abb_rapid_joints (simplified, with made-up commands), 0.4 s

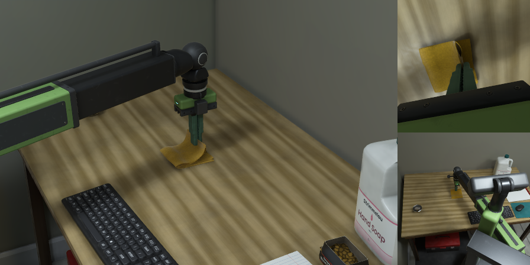R joints -57 284 0 -90 -73, 482 671 44, 1 0 -100, 77 64 1, 3. Torso joints 472. Camera 886 -944 948, -21 86 -47, 97 23 -1
MoveAbsJ [-56.6,283.9,0.3,-90.1,-73.4], v10, fine, tool0;
g_MoveTo 2.9;
Set_torso [471.9];

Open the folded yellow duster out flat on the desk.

MoveAbsJ [-56.7,277.8,0.1,-89.0,-73.3], v80, fine, tool0;
g_MoveTo 3.4;
Set_torso [475.4];
